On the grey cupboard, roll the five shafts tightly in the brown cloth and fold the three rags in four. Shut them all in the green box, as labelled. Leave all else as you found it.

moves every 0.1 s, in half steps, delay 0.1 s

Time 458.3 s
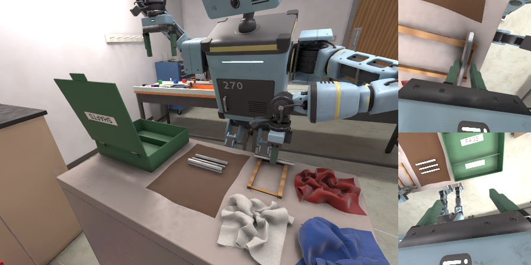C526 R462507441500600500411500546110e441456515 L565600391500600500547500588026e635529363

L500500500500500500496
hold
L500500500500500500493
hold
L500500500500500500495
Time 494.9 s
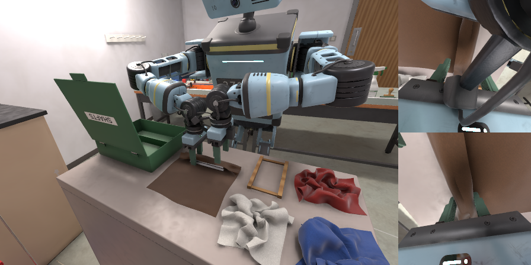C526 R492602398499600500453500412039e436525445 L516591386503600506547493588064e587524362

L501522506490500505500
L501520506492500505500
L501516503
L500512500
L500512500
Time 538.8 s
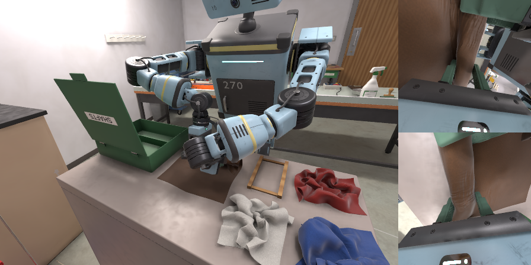C526 R495600405492598485454483413048e435521446 L518597393538558572527418551038e567543375

R499500497500500500495
R499502497
R498502499500500500495
R498502499
R498502499
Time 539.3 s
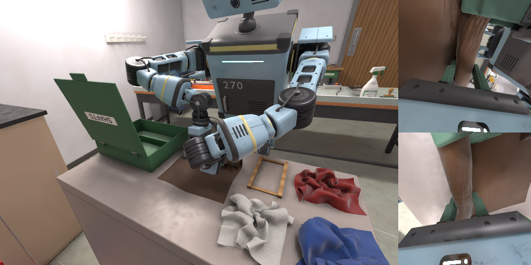C526 R494600405492598485454483413036e434521446 L518597393538558572527418551038e567543375

R498502499500500500495
hold
R500502500500500500495
hold
R502502501500498500495
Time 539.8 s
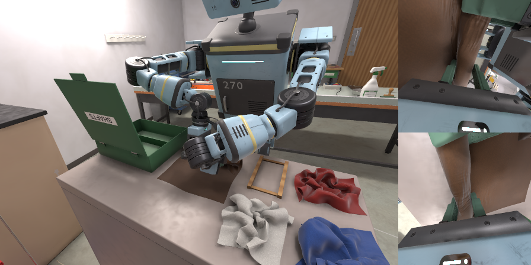C526 R494600404491598485453482413029e434521446 L518597393538558572527418551038e567543375

hold
hold
L500500500500500500506
hold
R498500499500502500508
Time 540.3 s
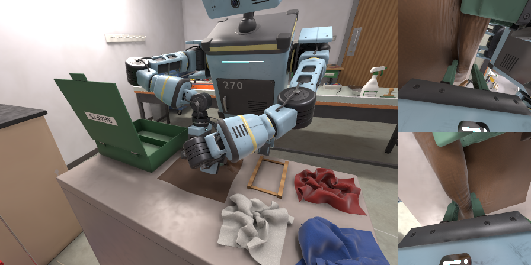C526 R494600405492598485454482413028e434521446 L518597393538558572527418551030e567543375

hold
hold
R500500500500500500500 L498498496500500500510
L497496493500500500512
L495494492
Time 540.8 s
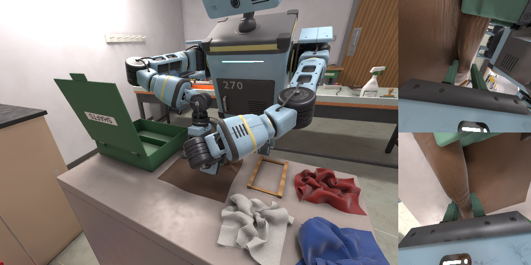C526 R494600405491598485454482413028e434521446 L517596392538558572527419551042e566543376

L494492491500500500506
L492488486493500503500
L490482482490500505506
L491478480487500506500
L490478482486500508504
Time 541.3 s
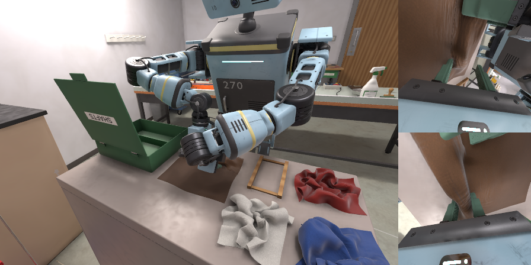C526 R494600405491598485454482413028e434521446 L515593389537563569530422555054e566539374

L495482490479500511500
L500486500472500515504
L503488502470500517500
L503486502470500517504e541464472
L502486504470500517500
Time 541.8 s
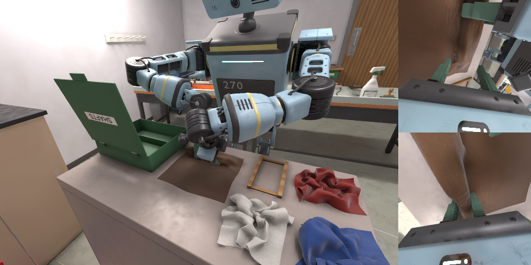C526 R494600405491598485454482413028e434521446 L515588387528581552538441571066e576531367

L501486506470500517504
L505492510469500516500
L508498514469500516505
L509502515470500517500
L511502516470500517505
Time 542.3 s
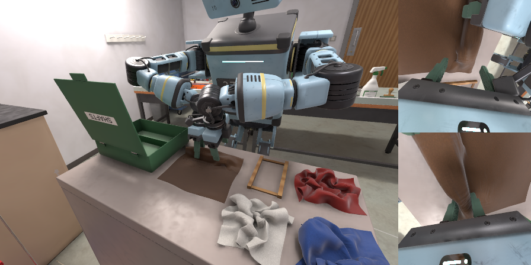C526 R494600405492598485454482413028e434521446 L516586389515595527545469584075e583525363

L510502518470500517500e516476493
L510504518472500515500
L508506514474500515500
L507512511475500513504
L507516511475500513500
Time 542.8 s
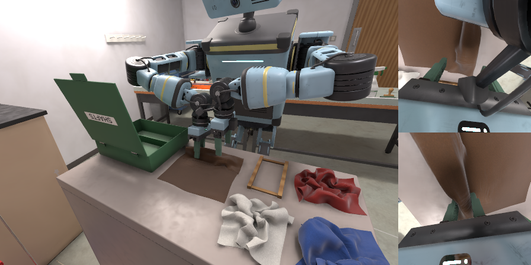C526 R494600405491598485454482413028e434521446 L518587394498600498547503588084e587520362

L505516510478500512500
L503510507487500506500
hold
L500500500500500500500
hold
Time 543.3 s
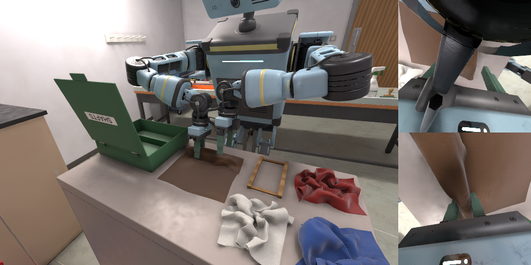C526 R494600405491598485454482413028e434521446 L519590396492598485546517587084e586520362

L502502501
L502508501
L502516501500500500504
L501520503
L501518503
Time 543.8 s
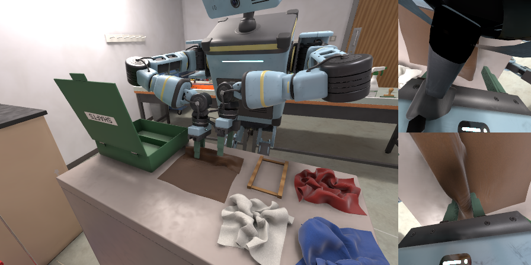C526 R494600405491598485454482413028e434521446 L520592396492598485546517587088e586522362

L502518501
L499518497
L498518496
L498518496e497504501
L498518496e497504501
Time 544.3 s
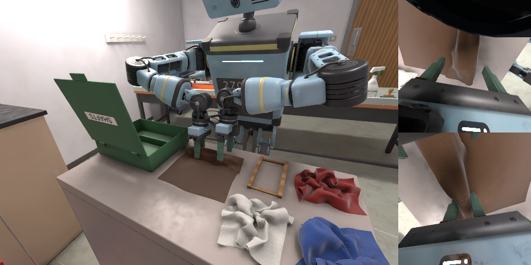C526 R494600405491598485454482413028e434521446 L520597396492598485546517587088e585525362

L498516496500500500495e500506500
L499510497
L499504497500500500495
hold
L498500499500500500495
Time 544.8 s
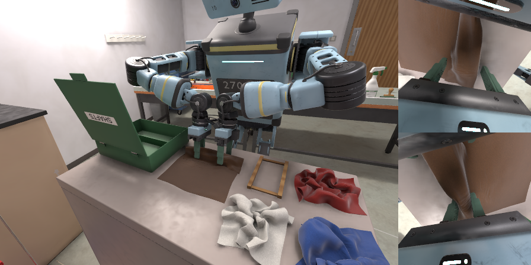C526 R494600405491598485454482413028e434521446 L519600395492598485546517587080e585526363

L499500497
L499502497500500500495
L499502497
L498502499500500500495
L498500499
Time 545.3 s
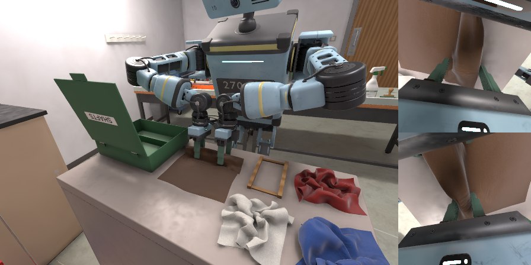C526 R494600405491598485454482413028e434521446 L519600395492598485546517587070e585526363

L499500497500500500495
L498500496
L498502496500500500495
hold
L499502497500500500495
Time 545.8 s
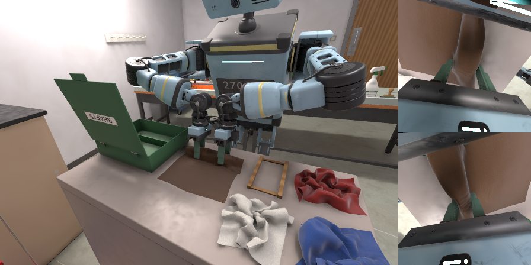C526 R494600405491598485454482413027e434521446 L519601394492599485546517587055e585526363

hold
L499500497500500500495
L498500496
L498502499500500500495
L498502499
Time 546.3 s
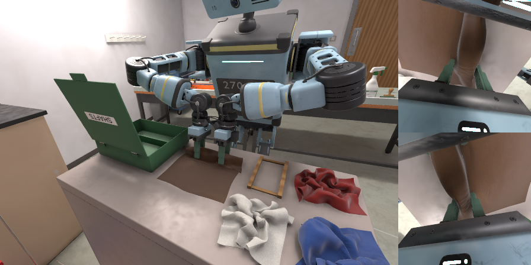C526 R494600405491598485454482413027e434521446 L518601393492599485546517587042e585526363

L498502499500500500495
L499502497
L499504497500500500495
hold
hold
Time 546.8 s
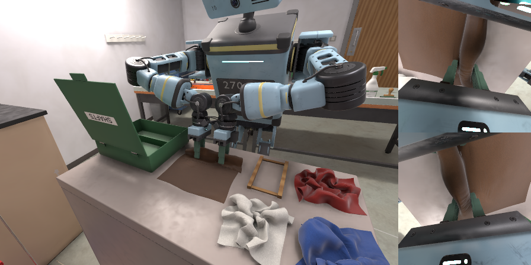C526 R494600405491598485454482413027e434521446 L518601393492598484546518587033e585526363

L502504501503500499495
hold
hold
hold
L502504501500500500495
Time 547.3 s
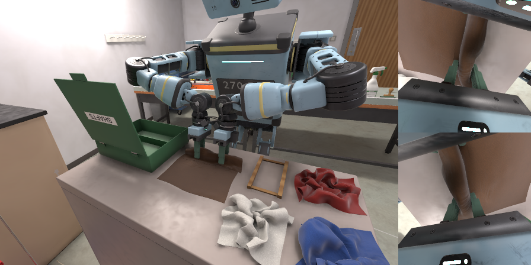C526 R494600405492598485454482413027e434521446 L518601393491598485546518587030e586526362

hold
L502506501501500498495
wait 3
L502504501501500498495
hold
hold
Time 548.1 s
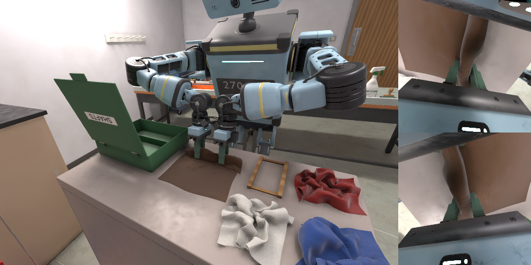C526 R494600405492598485454482413027e434521446 L518601392491598484545518587027e585526363

R500500500498500496506 L502504504501502498510
R500498500497498493510 L504502505501502498515
R501498498495498492500 L503502507
R501498498495500492495 L502498504500500500512
R501500498496500491495 L502498504
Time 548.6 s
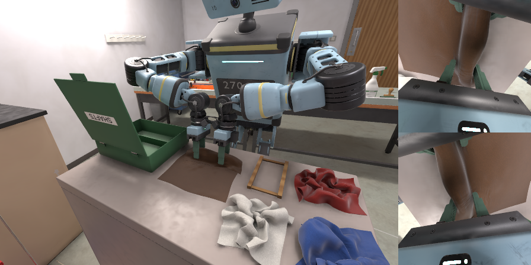C526 R494600405497598482454482413034e432521449 L518601394492598485546517587052e585526363

R501500498495498490500 L502496504502500501504
R503500499491498487497 L502482504506500502500
R503498499491496485500 L502468504509502501505
R503498499490496482500 L502462504511502502500
R501498498491496480500 L502464504513502501505
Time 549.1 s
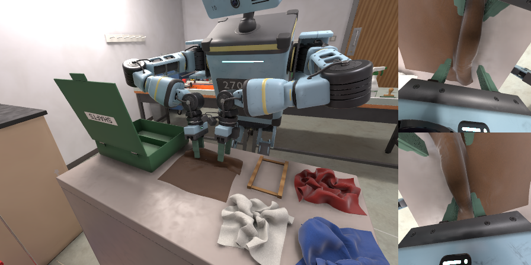C526 R495600404508597476454482413029e428523455 L519596394491599489547514587061e587524362

R501498498491496480500 L501462503513502501500
R503498499490496482500 L500466504511502502500
L493478507511500505500
R500498500498500496500 L483492508512500510505e511502498
L479498508513500513500
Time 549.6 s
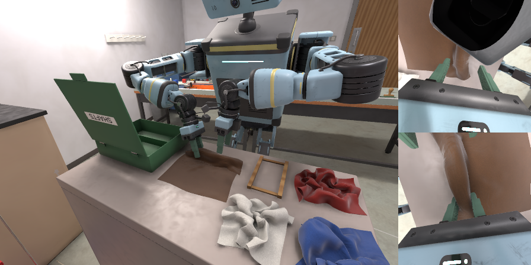C526 R495600404522593469454482413029e423526464 L518588396487599501547505588071e592522360

L480498509513500513500
L480498509513502513500
L479498508512502515505
L479500508511500512500
L480500509511500512500
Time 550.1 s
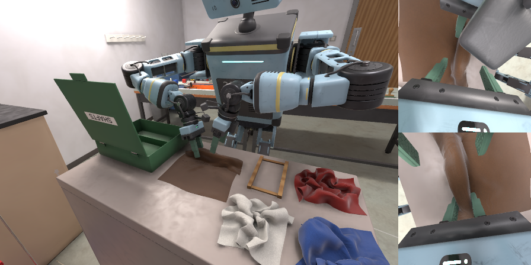C526 R495600404522592469454482413029e423526464 L511587398474596514548500588076e596526360

L484510507
L491524504502500504500
L492530505
L493530503
L494524501
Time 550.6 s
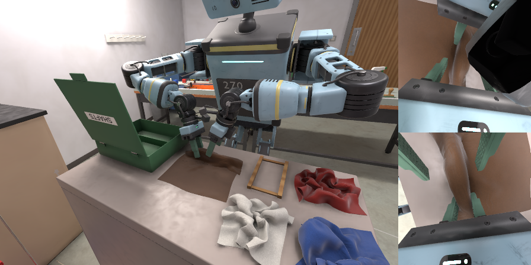C526 R495600404522592469454482413029e423526464 L508593400470594517548499588076e595531361

L499520502
L500520500
L500520500
L500520500
L500520500
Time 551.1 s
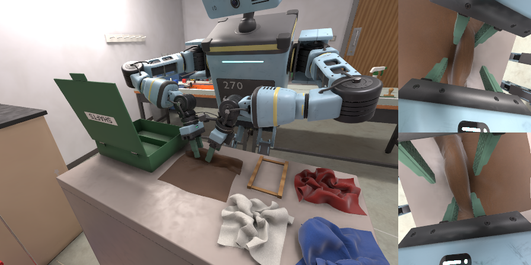C526 R495600404522592469454482413029e423526464 L508598400470594517548499588076e595534362

L500518500e497502501
L502516501
L501510503
L504504505
L506502506
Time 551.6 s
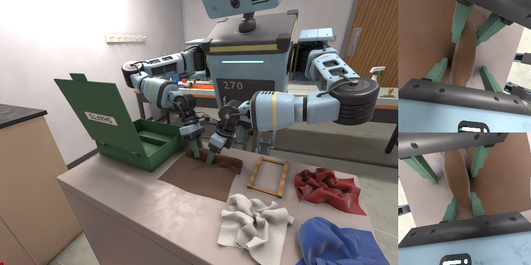C526 R495600404522592469454482413029e423526464 L508602400470594517548500588076e594536362

L503502507
L503500507
L505500508
L505502508
L503502507
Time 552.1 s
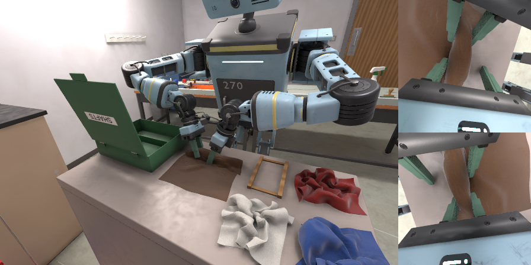C526 R495600404523592469454482413029e423526464 L509602402470594517548500588077e595536362

L505500508
L505500508
hold
hold
hold
R501500498500502500513
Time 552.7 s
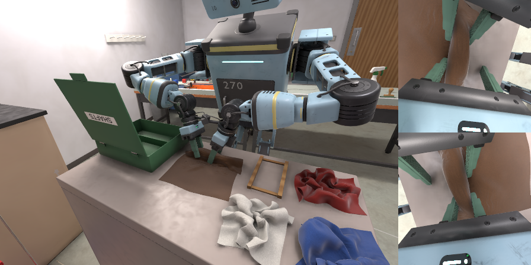C526 R495600404523592469454482413030e423526464 L510602403470594516548500588077e595536362

R502498501500500500526
R503498502500500500500 L501498503
R502496504
R497484505503500499500
R491468506505500496500
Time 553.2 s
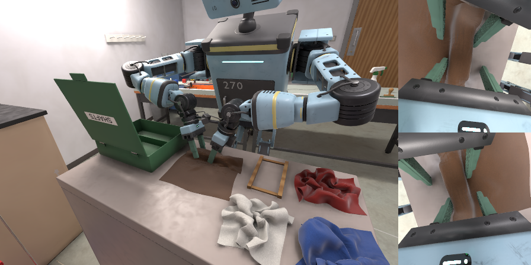C526 R495598405523593470454483413056e423525464 L510602403470594517548500588077e595536362

R490462508505500496500e491468514
R489462510507500497500
R490462508507500497500
R489466502507500497495
R481476469514502500500
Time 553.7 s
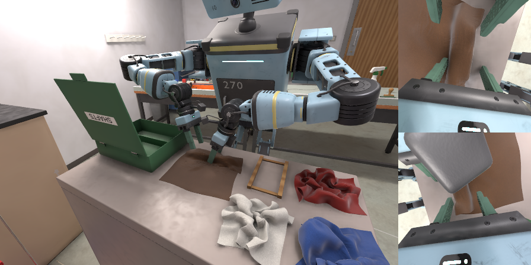C526 R492587407526593475453490412053e421517468 L510602403470594517548500588077e595536362

R477488436523502501495
R476494421527500503495
R477496420527500503495
R492506419522498507495e558498416
R505520418518498513495e572502408
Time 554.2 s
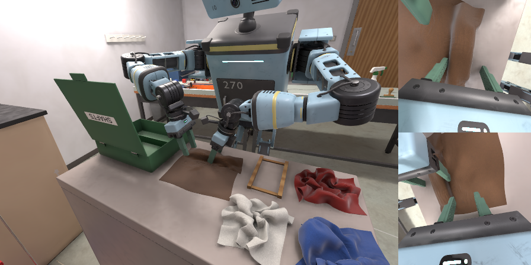C526 R487586387523597497453509412041e432516450 L510602403470594517548500588077e595536362

R508526415517498518495e585510407
R508526420518498516495e591516416
R508522446511500512495
R508522477504500509495
R506524490500500507495
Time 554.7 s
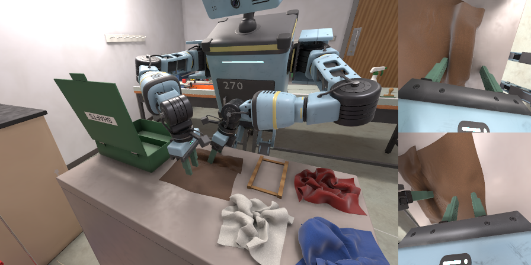C526 R490592370512599510453515413028e449518432 L510602403470594517548500588076e595536362

R508522491501500506495 L499500502
R509522489503500507495
R508520491503498507495
R506512494501498503495
R501504498499500502495
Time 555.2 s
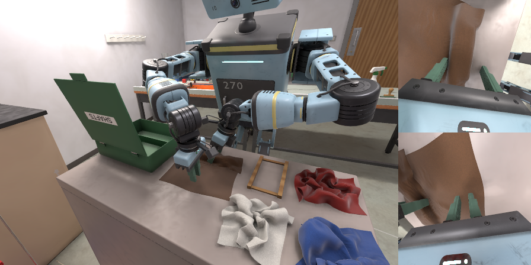C526 R492597368507599513454514413016e457522428 L510602403470594517548500588077e595536362

R498500499500500500495
R500500500500500500496
R499498502498500499508
R484486511496500502500
R469472523493500503516
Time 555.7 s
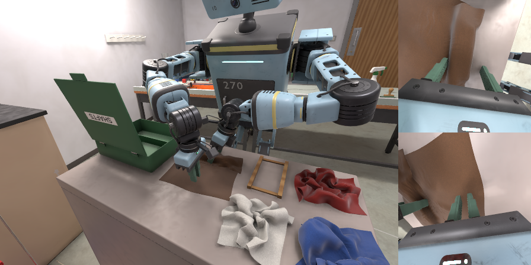C526 R491596369506599511454513412019e455521429 L510602403470594517548500588077e595536362

R463468529491500504500e449464532
R463470529492500505507 L500500500500500500495
R475478529495500504500 L499500497
R485486531496500502508 L499498494500500500495
R488490530496500502500 L495498492
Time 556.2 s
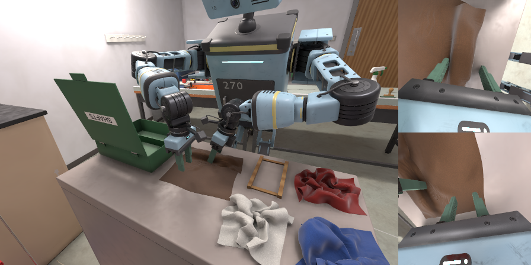C526 R483590377503600504453505412045e443514437 L510602403470594517548500588067e595536362

R489490529497500501507 L495498492500500500495
R489490529497500501500 L495498492
R489490529496502502508 L495498492500500500495
R488490530496500502500 L495498492
R491490530496500502500 L497498493
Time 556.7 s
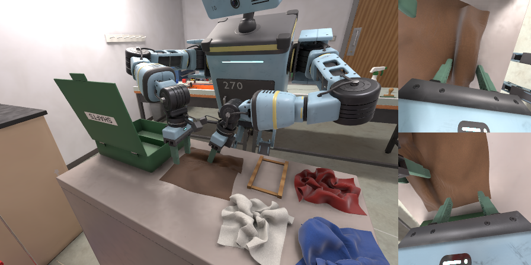C526 R480587385501600501453501412060e436511444 L509601401470594517548500588057e595535362

R499494528 L497498493
R508498524500500500504e495488508 L497496493
R512500522 L497496493
R512500522 L495494492
R513502525 L495496492
